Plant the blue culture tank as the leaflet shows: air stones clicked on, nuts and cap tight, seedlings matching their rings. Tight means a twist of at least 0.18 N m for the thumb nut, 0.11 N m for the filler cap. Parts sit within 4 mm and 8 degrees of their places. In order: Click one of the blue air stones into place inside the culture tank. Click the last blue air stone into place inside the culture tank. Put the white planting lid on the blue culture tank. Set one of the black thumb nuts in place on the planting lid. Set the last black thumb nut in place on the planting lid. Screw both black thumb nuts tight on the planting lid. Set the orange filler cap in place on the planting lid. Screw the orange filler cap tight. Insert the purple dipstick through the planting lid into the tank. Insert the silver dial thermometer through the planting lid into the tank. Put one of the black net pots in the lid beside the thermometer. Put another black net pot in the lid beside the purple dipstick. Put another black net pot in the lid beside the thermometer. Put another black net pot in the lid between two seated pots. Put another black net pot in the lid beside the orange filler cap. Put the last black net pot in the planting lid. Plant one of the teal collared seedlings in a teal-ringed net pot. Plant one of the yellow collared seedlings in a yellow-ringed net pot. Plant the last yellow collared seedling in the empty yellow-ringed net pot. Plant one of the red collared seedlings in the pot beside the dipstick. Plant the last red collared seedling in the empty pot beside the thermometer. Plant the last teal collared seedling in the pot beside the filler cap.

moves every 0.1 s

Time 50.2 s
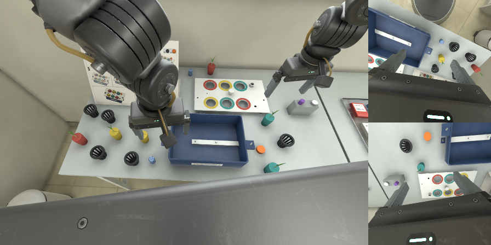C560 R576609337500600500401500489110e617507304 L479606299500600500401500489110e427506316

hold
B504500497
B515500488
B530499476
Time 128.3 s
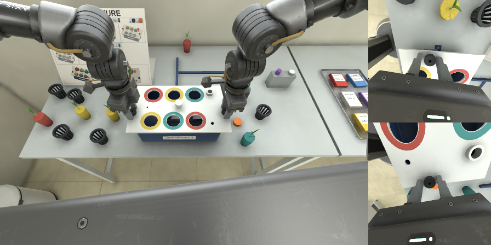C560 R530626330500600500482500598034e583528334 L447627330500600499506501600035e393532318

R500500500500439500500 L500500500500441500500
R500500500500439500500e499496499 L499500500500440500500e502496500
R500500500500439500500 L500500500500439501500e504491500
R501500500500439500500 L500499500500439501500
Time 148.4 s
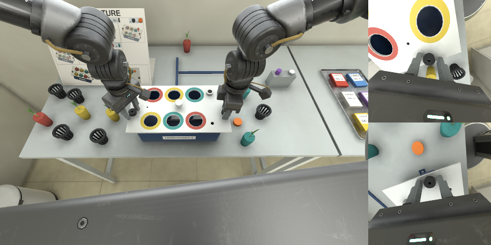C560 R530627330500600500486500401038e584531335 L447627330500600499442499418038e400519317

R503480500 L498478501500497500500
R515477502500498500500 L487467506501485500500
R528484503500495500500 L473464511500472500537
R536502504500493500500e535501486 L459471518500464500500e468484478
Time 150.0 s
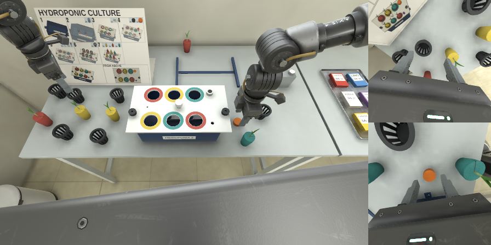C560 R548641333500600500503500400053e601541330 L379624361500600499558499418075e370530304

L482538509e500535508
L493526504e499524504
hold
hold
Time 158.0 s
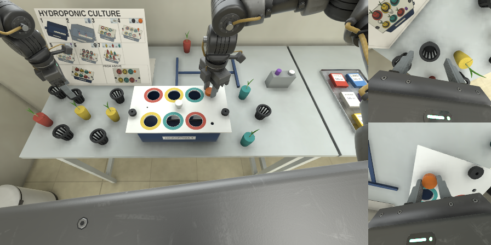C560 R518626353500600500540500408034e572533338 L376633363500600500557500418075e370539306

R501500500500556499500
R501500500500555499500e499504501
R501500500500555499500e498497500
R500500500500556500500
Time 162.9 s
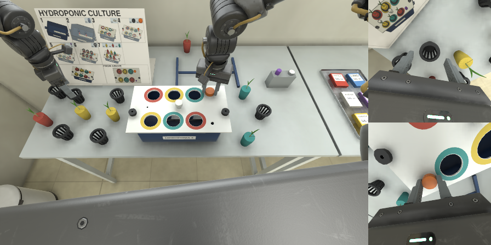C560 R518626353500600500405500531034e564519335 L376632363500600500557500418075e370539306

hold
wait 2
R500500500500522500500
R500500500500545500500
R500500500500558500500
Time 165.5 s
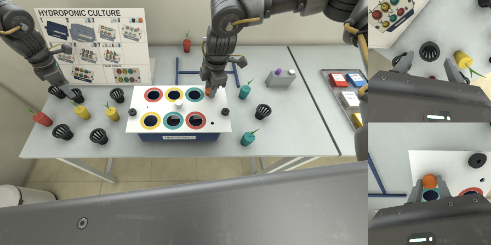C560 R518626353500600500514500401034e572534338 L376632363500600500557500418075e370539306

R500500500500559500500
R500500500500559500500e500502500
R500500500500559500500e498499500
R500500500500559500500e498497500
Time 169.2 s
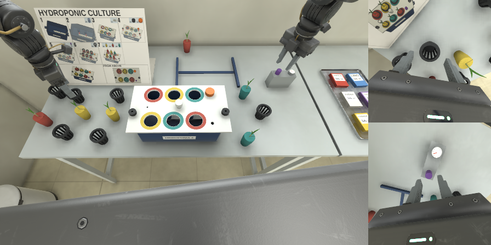C560 R596621384500600500552500415038e604532326 L376632363500600500557500418075e370539306

hold
hold
R499513501e501513502
R499525502500499500500e500521504
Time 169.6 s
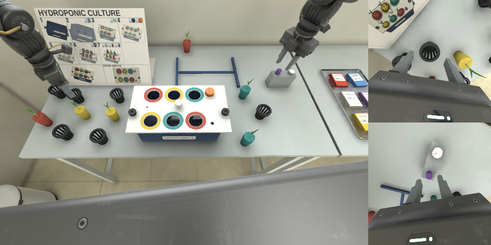C560 R596623385500600500553500415038e604534327 L376632363500600500557500418075e370539306

R500529501
R500522502
R500512500
R499504500
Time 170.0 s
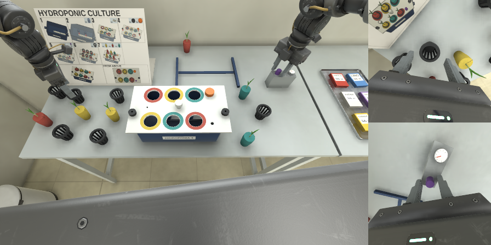C560 R596632385500600499553500415038e603540328 L376632363499600500557500418075e369539306

hold
R500500500501500500462
hold
R500501500500500500500
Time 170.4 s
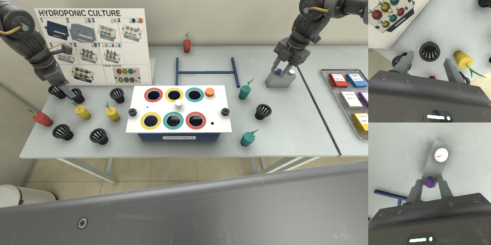C560 R596632385500600500553500415032e604540328 L376632363500600500557500418075e370539306

hold
R500500499
hold
hold
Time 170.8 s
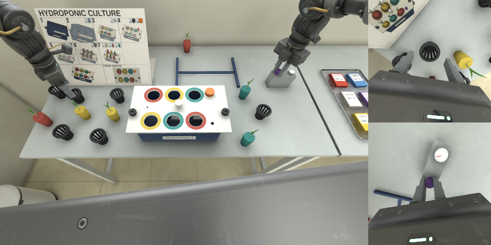C560 R596632385500600500553500415018e604540328 L376632363500600500557500418075e370539306

hold
R500486500
R500470500
R499455500
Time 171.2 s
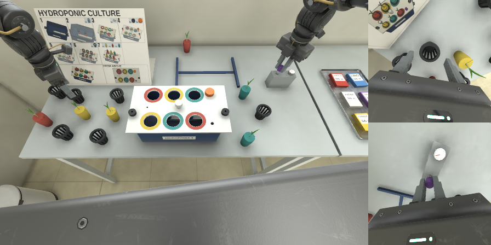C560 R596625385500600500553500415018e604537327 L376632363499600500557500418075e370539306

R499449499
R498445498
R496443496
R490443492e494461490
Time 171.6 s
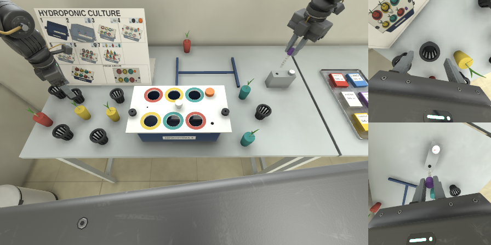C560 R595604384500600501553501415018e604526324 L376632363500600500557500418075e370539306

R484446487e494458487
R475452479e497458482
R468460472e500462480
R461474466e503470481
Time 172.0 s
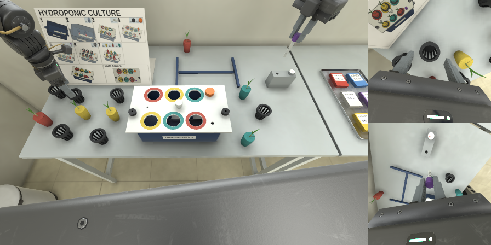C560 R585586376500600501553500415018e603509318 L376632363500600500557500418075e370539306

R457485463e505480485
R455496461e505490490
R454503461e504496494
R454509462
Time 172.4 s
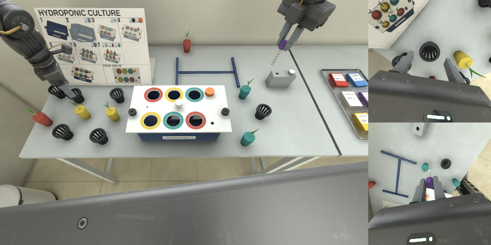C560 R567584361501600501553500415018e604504313 L376632363500600500557500418075e370539306

R454512462
R455516462
R454518462
R455519462e481502513
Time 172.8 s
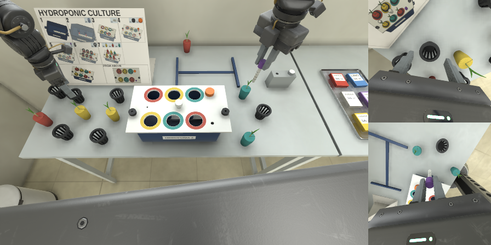C560 R550590347501600501553500415018e602505316 L376632363500600500557500418075e370539306

R454519463e475500514
R454519462
R454519462
R455521462
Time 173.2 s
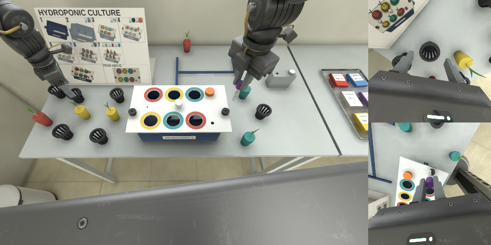C560 R533597332501600501553500415018e591505322 L376632363500600500557500418075e370539306

R457522463
R462521468
R469520475
R482518485
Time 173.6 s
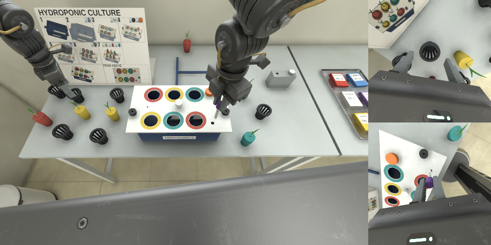C560 R519605321501600500553500415018e574508329 L376632363500600500557500418075e370539306

R493515493
R500510499
R501506500
hold
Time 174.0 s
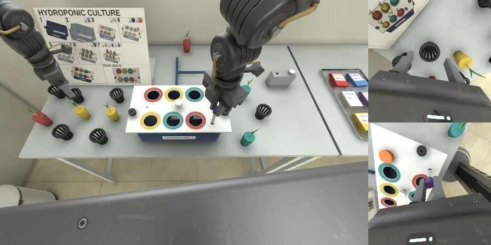C560 R518609320500600500553500415018e571511331 L376632363499600500557500418075e369539306

hold
hold
hold
hold
hold
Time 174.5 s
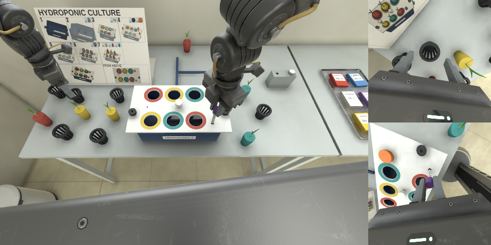C560 R518609320500600500553500415018e571512331 L376632363500600500557500418075e370539306

R500501500
R500503500
R500505500
R501506500
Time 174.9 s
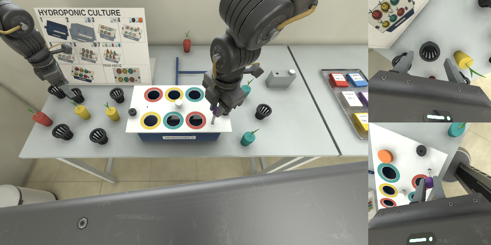C560 R518610320500600500553500415018e571513332 L376632363500600500557500418075e370539306

R501506500
hold
R500502500
hold
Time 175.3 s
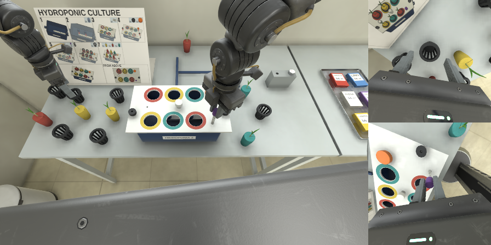C560 R518612320500600500553500415018e571514333 L376632363500600500557500418075e370539306

hold
hold
R500512500
R500524499
R500532499
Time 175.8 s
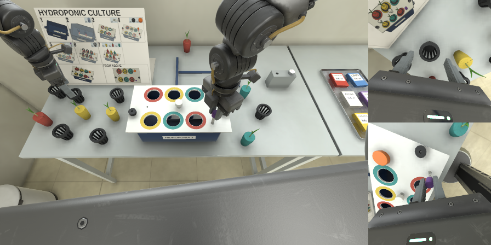C560 R518616320500600500553500415018e570518334 L376632363500600500557500418075e370539307

R500529500
R500523500
R500515500500500500516
R500508500
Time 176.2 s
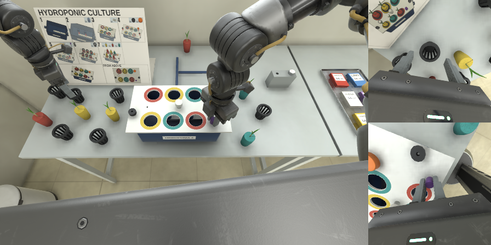C560 R518626320500600500553500415018e568526337 L376632363500600500557500418075e370539306

R500504500
hold
hold
hold
